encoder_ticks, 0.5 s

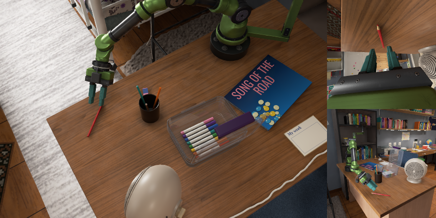R joints 54 53 -7 75 -97 -52 90, 434 -456 61, 72 -3 -69, 4 100 0, 30. Camera 1067 -18 1172, -50 -14 -85, -23 97 -2
2665,2655,1971,2897,945,1454,3070,30

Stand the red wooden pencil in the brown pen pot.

2667,2672,1975,2890,949,1456,3059,30
